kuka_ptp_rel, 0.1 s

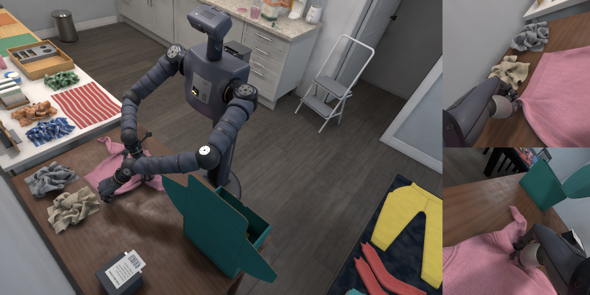R joints 47 21 -65 90 70 -63 -46, 477 35 17, 13 2 -99, -14 99 0, 0, tips 15 39 125, 22 52 126, 8 52 126, -13 47 122, -28 49 109. L joints 76 19 -99 68 67 -38 31, 657 24 37, -3 -5 -100, -86 51 0, 0, tips 17 -49 122, 19 -64 125, 5 -45 124, -13 -51 122, -28 -53 110. Torso joints 704. Base. Camera 877 757 1057, -56 -43 -71, -69 72 11

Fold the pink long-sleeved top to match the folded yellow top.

R: PTP_REL {A1 0.12, A2 0.72, A3 0.39, A4 1.57, A5 -0.53, A6 -0.24, A7 1.86}
R: GRIP(0.3)
L: PTP_REL {A1 0.19, A2 -0.21, A3 0.11, A4 -0.09, A5 0.50, A6 -0.13, A7 -0.72}
